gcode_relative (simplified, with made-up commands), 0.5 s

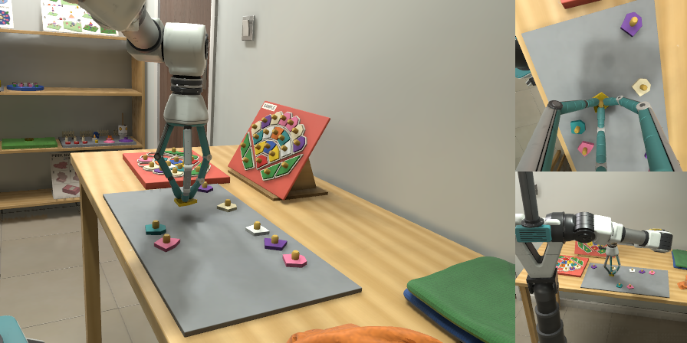R 387 -359 832, 0 0 -100, 56 -83 0, 8, tips 0 -11 198, 9 5 199, -8 5 199. Base. Camera -68 -1098 1125, 63 73 -26, 76 -64 6

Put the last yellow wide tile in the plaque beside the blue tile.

G91 G1 X-0.5 Y-0.7 Z2.7 A-0.3 B0.4 C1.5 S0.0
